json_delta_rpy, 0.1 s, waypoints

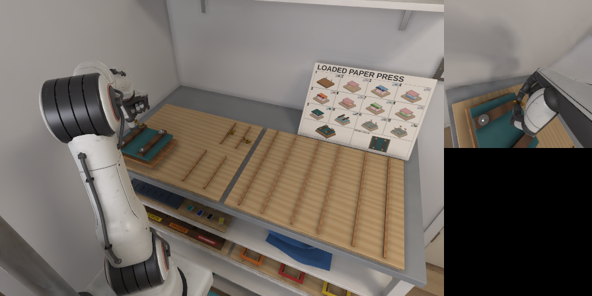R 522 415 118, 4 1 -100, 79 61 4, 2, tips 24 49 154, 26 80 157, 9 64 89, -15 61 79, -31 60 72. Base. Camera -103 -316 742, 66 36 -66, 44 -90 -5

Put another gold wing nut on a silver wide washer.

{"arm": {"position": {"x": -64.7, "y": 5.2, "z": -7.8}, "rotation": {"roll": -0.1, "pitch": 0.7, "yaw": -0.9}, "grip": 0.00, "thumb": {"thumb_x": 0.5, "thumb_y": 5.7, "thumb_z": -2.5}, "index": {"index_x": 0.5, "index_y": -5.0, "index_z": -2.6}, "middle": {"middle_x": 0.0, "middle_y": -0.6, "middle_z": 0.3}, "ring": {"ring_x": 0.0, "ring_y": -0.2, "ring_z": 0.0}, "little": {"little_x": 0.9, "little_y": -0.5, "little_z": 0.5}}, "base": {"forward": 0.0, "left": -0.1, "turn_left": 0.0}}
